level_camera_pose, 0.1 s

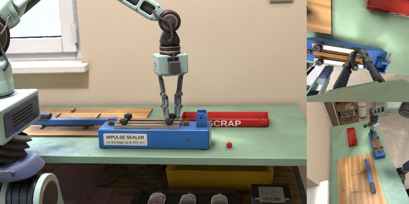R 38 402 1540, -1 100 1, 97 1 25, 22. Base. Camera 504, -1 23 97, 100 5 0
R510601635499600501597501525022 B500500500

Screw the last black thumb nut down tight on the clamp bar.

R510601635499600501597501524012
